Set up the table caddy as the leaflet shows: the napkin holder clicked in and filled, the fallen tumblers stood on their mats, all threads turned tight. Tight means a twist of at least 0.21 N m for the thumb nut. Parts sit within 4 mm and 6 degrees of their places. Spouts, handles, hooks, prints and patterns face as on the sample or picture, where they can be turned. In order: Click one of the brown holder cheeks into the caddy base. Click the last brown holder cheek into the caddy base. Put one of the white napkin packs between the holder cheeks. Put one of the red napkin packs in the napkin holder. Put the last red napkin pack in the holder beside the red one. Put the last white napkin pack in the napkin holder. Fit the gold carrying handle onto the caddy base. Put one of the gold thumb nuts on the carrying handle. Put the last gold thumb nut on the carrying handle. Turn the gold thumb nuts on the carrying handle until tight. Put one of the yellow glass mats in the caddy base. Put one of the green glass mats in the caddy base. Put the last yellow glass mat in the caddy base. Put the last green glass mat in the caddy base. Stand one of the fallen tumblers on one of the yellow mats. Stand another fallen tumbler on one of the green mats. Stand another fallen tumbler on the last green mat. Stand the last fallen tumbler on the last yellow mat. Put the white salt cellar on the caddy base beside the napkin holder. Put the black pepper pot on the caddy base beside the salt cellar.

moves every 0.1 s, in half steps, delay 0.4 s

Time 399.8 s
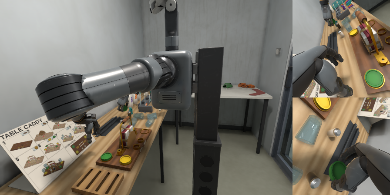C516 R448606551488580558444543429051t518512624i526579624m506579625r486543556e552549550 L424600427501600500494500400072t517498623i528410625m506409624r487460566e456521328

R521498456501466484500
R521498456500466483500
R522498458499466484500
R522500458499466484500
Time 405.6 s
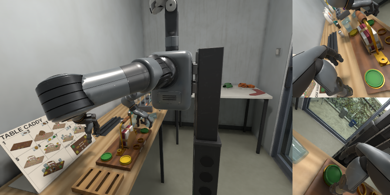C516 R490620490500600499595500469072t517502624i528591625m506591625r487540567e532553548 L424600427501600500494500400072t517498623i528410625m506409624r487460566e456521328

Rt500489499i501512499m500510500r500513540
Rt500487499i501511499m500513500r497544552
Ri501507499m500511500r495560539
Rt500495499r496548514
Ri500501500r498527499
Rr499513497
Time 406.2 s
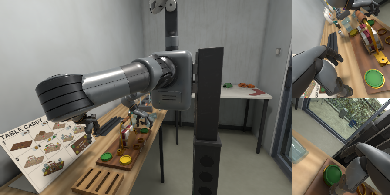C516 R490621490500600498595499469084t517496623i528599625m506596625r487539584e532553548 L424600427501600500494500400072t517498623i528410625m506409624r487460566e456521328

hold
R497498502t500503501i500498501m500497500r500498500
R483492511502508503500t500508502i499492502m500492500r501490500
R467484523507518507500t500511501i499489501m500489499r501488500
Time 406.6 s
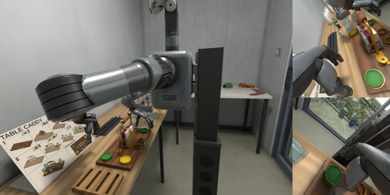C516 R490621490500600498595499469096t516487622i529605624m506607625r483600622e532553548 L424600427501600500494500400072t517498623i528410625m506409624r487460566e456521328

R454476529510528510500t500511501i499489500m500489500r501489500
R445470530511532512500t500505500i499493499m500495500r500495500
R443468527510532515500t500505500i500499499m500495500r500496500
R445470523509532516500t500501500m500499500
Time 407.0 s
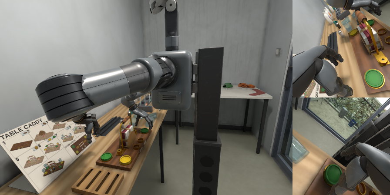C516 R489620490499600499594500467096t516490623i529602625m506604625r483602621e532553548 L424600427501600500494500400072t517498623i528410625m506409624r487460566e456521328

R450470522504534517500t500506500i500499500m500498500
R450472522502534518500t500501500i500499500
R453474523501534516500t500504500i500497500m500498500
R455476526501532516500t500499500i500499500m500498500
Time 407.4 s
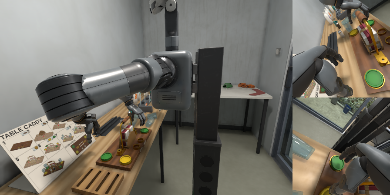C516 R478614497491599508585511448075t517500624i528591625m506594625r483592621e531549550 L424600427501600500494500400072t517498623i528410625m506409624r487460566e456521328

R457478532500532517500
R459482535498532518500t500499500
R464486539495534518500
R467490544494534516500
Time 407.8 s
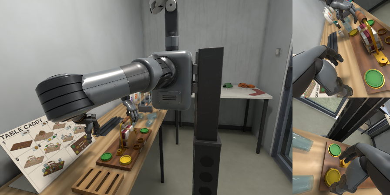C516 R466608502482597514567522429070t517504624i528590625m506592625r484590621e533546552 L424600427501600500494500400072t517498623i528410625m506409624r487460566e456521328

R471496554494534516500
R476500560494532516500
R481504568493532515500
R488508574492534513500
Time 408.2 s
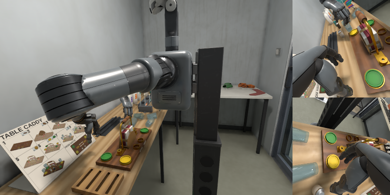C516 R457604509474595518544528415070t517503624i528590625m506590625r484590621e537543553 L423600427501600500494500400072t517498623i528410625m506409624r487460566e456521328

R495514581491534511500
R504520587492534510500
R514524592493536507500
R526528594493536505500
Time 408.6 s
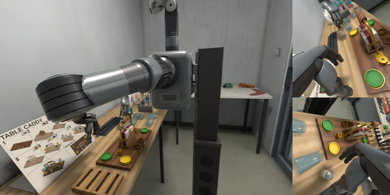C516 R452603522468593520518527405070t517504624i528590625m506590625r484590621e544540554 L424600427501600500494500400072t517498623i528410625m506409624r487460566e456521328

R542532590494534502500
R555534581497534499500
R572532562501532494500
R582530541504528492500
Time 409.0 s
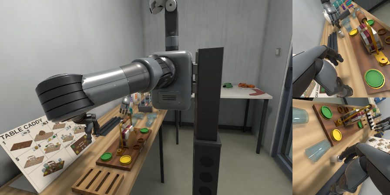C516 R452607541467592523491521403070t517504624i528590625m506590625r484590621e553538554 L424600427501600500494500400072t517498623i528410625m506409624r487460566e456521328

R572522516506522491500
R554514502505516494500
R528506495504508495500
hold
